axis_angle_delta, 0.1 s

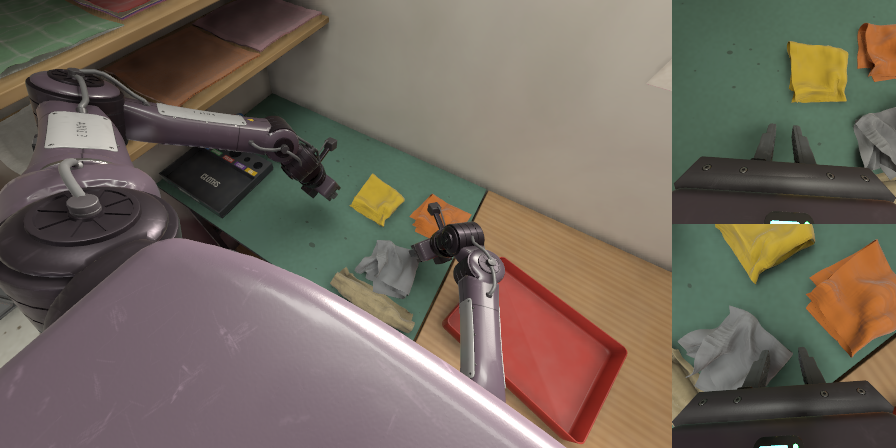R 518 30 57, 19 28 -94, 84 -54 0, 40. L 495 331 129, 41 -8 -91, -17 -99 1, 22. Base. Head 35 59. Camera 111 41 762, 41 29 -86, 57 -82 0

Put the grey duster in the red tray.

right position: 0.0 0.0 0.0; rotation: -0.12 -0.28 0.95 5.8
left position: 0.0 0.0 0.0; rotation: -0.86 0.28 0.44 0.1
base: 0.0 0.0 0.0
